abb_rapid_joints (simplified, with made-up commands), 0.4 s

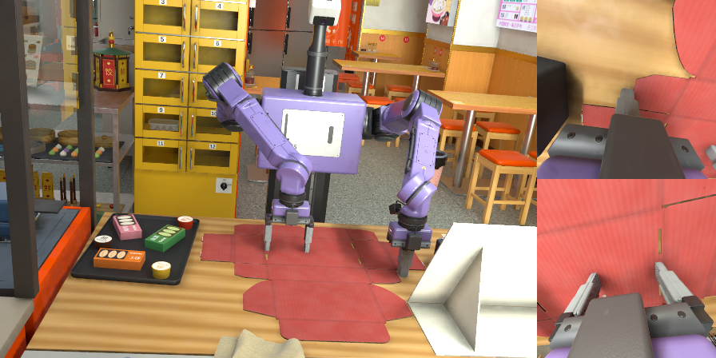R joints 123 12 39 89 -31 -65 65, 526 -86 15, 0 0 -100, 3 -100 0, 94. L joints 117 8 21 62 -6 -70 38, 631 198 16, 0 0 -100, 3 -100 0, 0. Torso joints 624. Base. Camera 1853 -228 650, -95 6 -32, 3 100 8
T_ROB_R: MoveAbsJ [123.2,11.6,39.2,89.3,-31.0,-64.5,64.8], v10, fine, tool0;
T_ROB_R: g_MoveTo 94.0;
T_ROB_L: MoveAbsJ [117.3,7.5,20.8,62.0,-6.0,-70.3,37.8], v10, fine, tool0;
T_ROB_L: g_MoveTo 0.0;
Set_torso [623.8];
Set_base [0.0,0.0,0.0];

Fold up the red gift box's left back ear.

T_ROB_R: MoveAbsJ [121.8,11.3,38.9,88.6,-31.5,-63.8,64.4], v20, fine, tool0;
T_ROB_L: MoveAbsJ [116.0,6.3,21.1,60.0,-5.4,-71.1,38.4], v20, fine, tool0;
Set_torso [622.9];
